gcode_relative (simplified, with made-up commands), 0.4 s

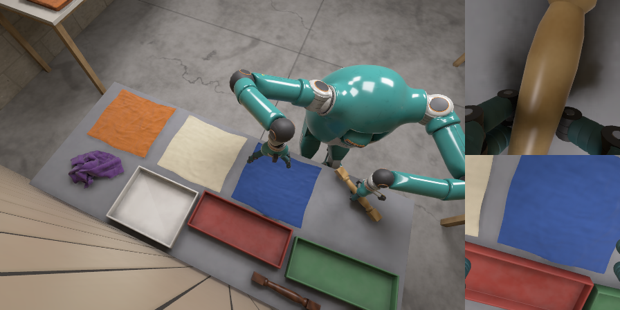R 331 -426 275, 0 0 -100, 0 100 0, 126, tips 0 -75 146, 12 74 147, -12 74 147. L 361 11 21, 0 0 -100, 77 -64 -1, 0, tips 0 6 141, 12 -8 143, -12 -7 143. Base. Camera 697 -565 1116, -42 0 -91, -5 100 2

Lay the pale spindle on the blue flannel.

T2 G91 G1 X3.5 Y-0.8 Z31.5
T2 M100 (thumb) 0.0 0.8 1.4
T2 M100 (index) 0.0 -0.6 1.5
T2 M100 (middle) 0.0 -1.3 1.7
